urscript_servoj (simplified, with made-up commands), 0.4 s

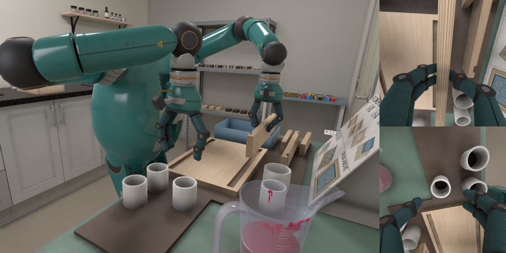R joints 53 85 -30 118 96 -100 -124, 374 -348 1010, -1 0 -100, -99 17 1, 71, tips 0 -45 145, 12 43 146, -12 43 146. L joints 123 29 -111 78 -54 68 58, 488 -3 995, -1 1 -100, 100 -2 -1, 11, tips 0 15 144, 12 -13 146, -12 -13 146. Torso joints 481. Base. Camera 631 -789 1214, -46 84 -28, 87 48 3
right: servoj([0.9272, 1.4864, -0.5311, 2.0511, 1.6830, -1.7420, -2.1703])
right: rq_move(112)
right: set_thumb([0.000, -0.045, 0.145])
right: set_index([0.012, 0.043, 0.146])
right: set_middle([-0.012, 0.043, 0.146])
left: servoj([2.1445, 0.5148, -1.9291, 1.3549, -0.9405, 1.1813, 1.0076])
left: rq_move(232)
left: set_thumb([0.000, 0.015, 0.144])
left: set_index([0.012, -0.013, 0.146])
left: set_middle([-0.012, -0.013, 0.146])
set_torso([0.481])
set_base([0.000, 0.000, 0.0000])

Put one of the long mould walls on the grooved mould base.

right: servoj([0.9277, 1.4854, -0.5317, 2.0515, 1.6826, -1.7423, -2.1694])
right: rq_move(111)
right: set_thumb([0.000, -0.045, 0.146])
right: set_index([0.012, 0.044, 0.146])
right: set_middle([-0.012, 0.044, 0.146])
left: servoj([2.1137, 0.3530, -1.9071, 1.2820, -0.9350, 1.1508, 1.0927])
left: rq_move(254)
left: set_thumb([0.000, -0.014, 0.128])
left: set_index([0.012, 0.011, 0.134])
left: set_middle([-0.012, 0.010, 0.134])
